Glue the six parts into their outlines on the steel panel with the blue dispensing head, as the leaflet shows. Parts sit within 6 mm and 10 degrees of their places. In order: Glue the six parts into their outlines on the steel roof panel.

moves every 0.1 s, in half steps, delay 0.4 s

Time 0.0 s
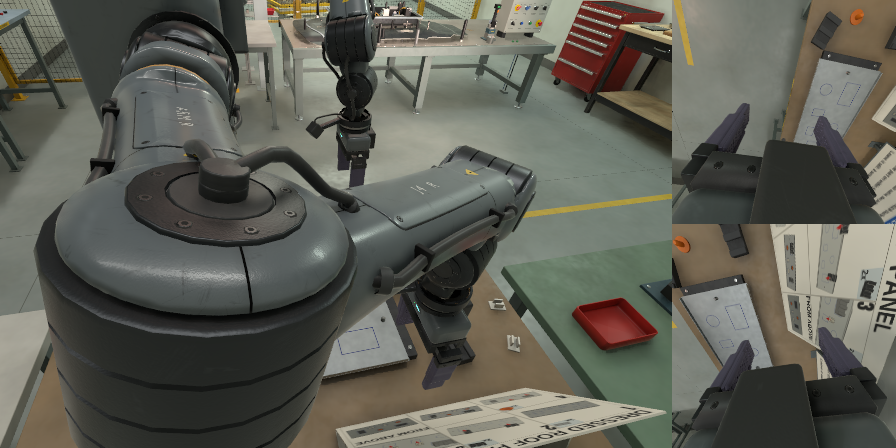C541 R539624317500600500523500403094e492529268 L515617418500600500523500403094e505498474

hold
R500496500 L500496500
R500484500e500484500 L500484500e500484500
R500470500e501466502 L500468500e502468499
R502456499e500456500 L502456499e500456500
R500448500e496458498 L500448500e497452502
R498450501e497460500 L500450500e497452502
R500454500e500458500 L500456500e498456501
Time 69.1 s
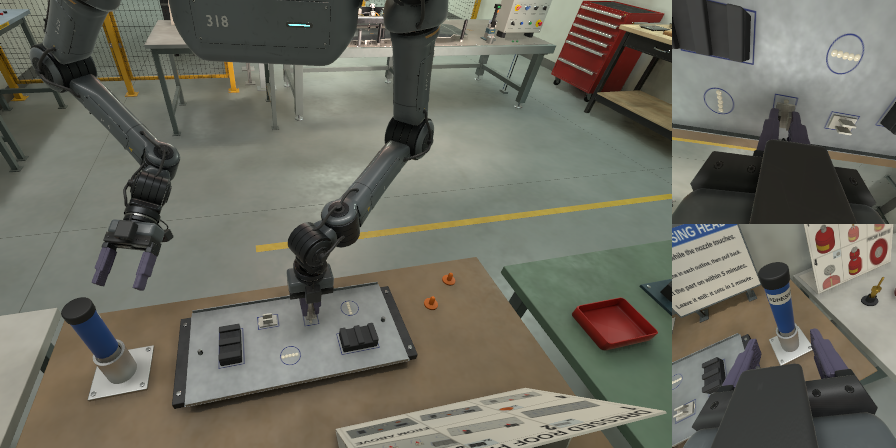C541 R401646359492545411400500509072e355571451 L496678371500600500403500477017e550597438

L501516502e507500490
L500512500
L500508497500500500511
hold
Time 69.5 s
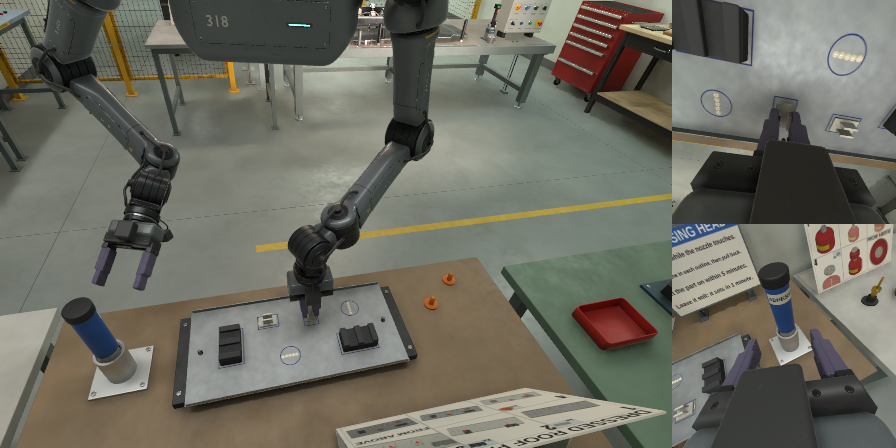C541 R401646359492545411400500509072e355571451 L496680371500600500403500477017e550597438

L498506501
hold
hold
hold
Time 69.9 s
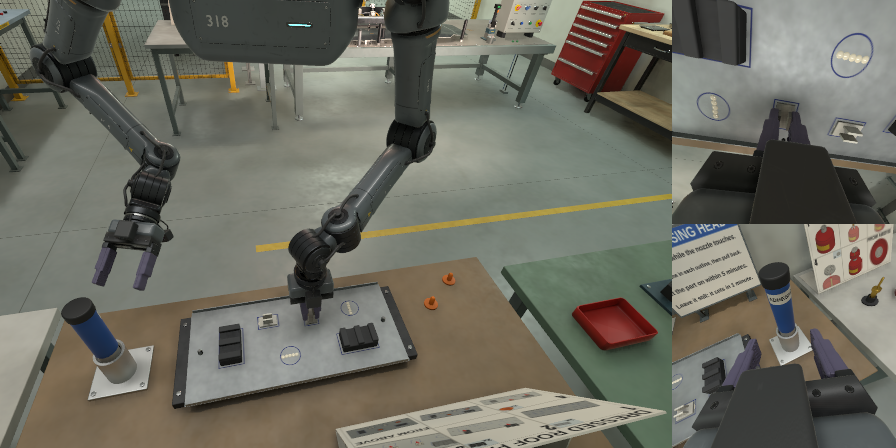C541 R401646359492545411400500509072e355571451 L496682371500600500403500477017e551597436

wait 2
L500486500
L500470500
L500456500
L506450501500500500503
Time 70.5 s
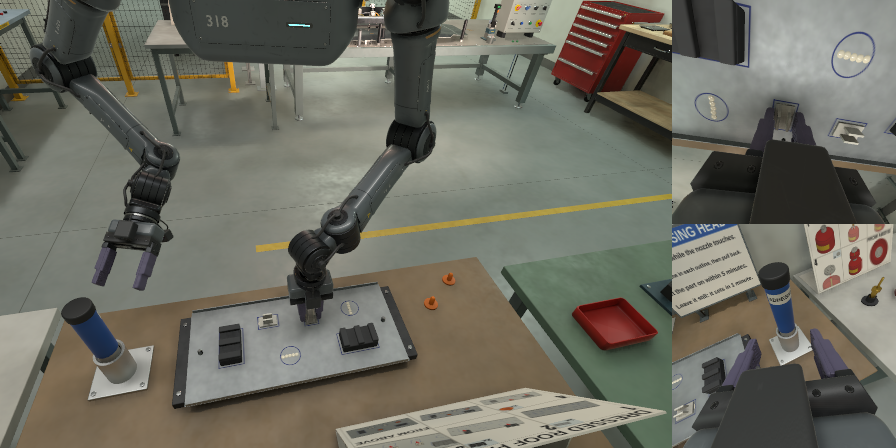C541 R401646359492545411400500509072e355571451 L496683371500600500403500477028e551597435

L531456512
L562468525
L585486533
L593496537
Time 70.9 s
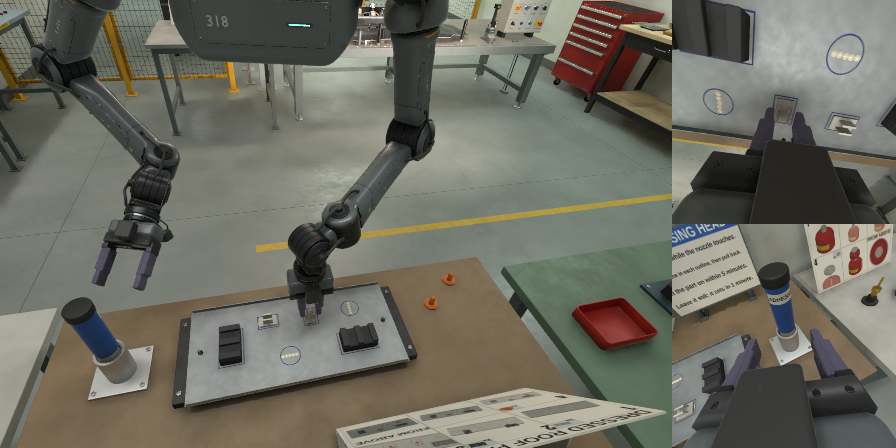C541 R401646359492545411400500509072e355571451 L496677371500600500403500477028e550597438

L595500538
L597502537
L597502537e498474556
L595500538e493476549
